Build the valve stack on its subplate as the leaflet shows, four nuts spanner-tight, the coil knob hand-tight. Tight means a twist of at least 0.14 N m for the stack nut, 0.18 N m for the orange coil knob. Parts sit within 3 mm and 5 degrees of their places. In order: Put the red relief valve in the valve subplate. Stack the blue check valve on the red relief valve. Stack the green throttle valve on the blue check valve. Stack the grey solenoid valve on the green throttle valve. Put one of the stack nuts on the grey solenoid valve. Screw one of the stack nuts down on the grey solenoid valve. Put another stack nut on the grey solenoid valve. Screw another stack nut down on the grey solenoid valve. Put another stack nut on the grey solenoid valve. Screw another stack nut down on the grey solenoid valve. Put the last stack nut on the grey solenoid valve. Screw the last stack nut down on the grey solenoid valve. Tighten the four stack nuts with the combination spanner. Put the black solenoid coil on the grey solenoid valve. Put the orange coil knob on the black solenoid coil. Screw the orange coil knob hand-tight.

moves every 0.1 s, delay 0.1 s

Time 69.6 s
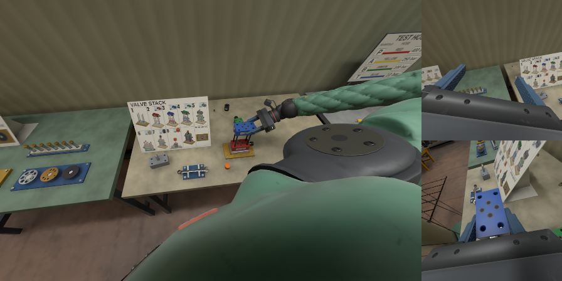C554 R545635365416554490488500599054e675530315 L342553300497530595594534492110e345624157 E465554

R500524498
R500534498
R500535499
R500535499
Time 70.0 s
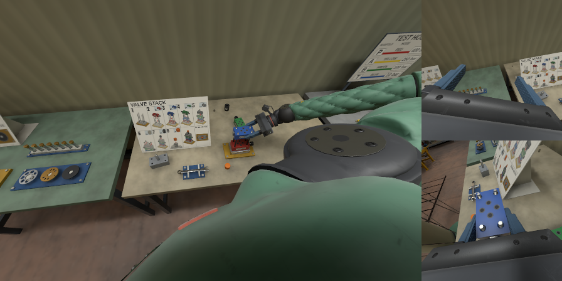C554 R545647365416553490488501599054e673537322 L342553300497530595594534492110e345624157 E465554

R501532499
R500523498
R500514498
R501508498
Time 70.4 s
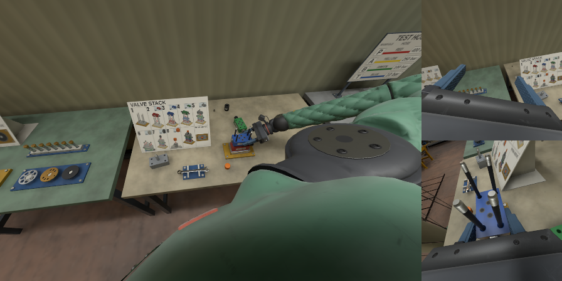C554 R545659365416553490488501599054e671542327 L342553300497530595594534492110e345624157 E465554

R501505499
hold
R500501498
hold
